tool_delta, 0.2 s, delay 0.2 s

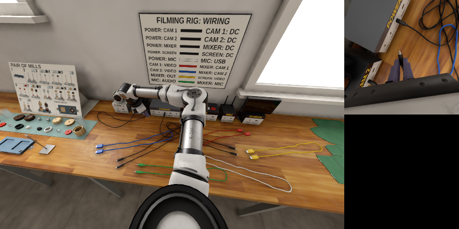R -165 531 542, 30 93 18, 53 0 -85, 11. Base. Camera 1460, 0 70 72, 100 0 0

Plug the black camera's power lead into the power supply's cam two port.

R514521507516500457489 B500500500
